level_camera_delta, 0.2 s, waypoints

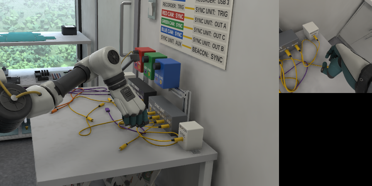R -2 417 950, 3 94 35, 70 23 -67, 6, tips 18 32 106, 18 62 108, 6 44 74, -10 40 66, -21 39 59. Base. Camera 494, 1 31 95, 100 -3 0

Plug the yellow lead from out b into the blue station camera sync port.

R499501501494465507501t500500500i500500500m500500499r500500500l500500500 B500500500
